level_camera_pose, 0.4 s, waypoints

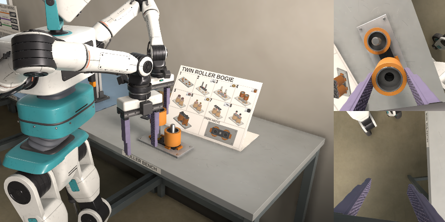R -74 516 909, 0 100 0, 83 0 56, 83. L -32 581 1307, 0 100 0, -83 0 -56, 69. Base. Camera 1519, 0 40 92, 100 -1 0
R481629477500600500583500556083 L492645577500600500417500444069 B500500500

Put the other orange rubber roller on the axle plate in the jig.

L492659577500600500417500444059
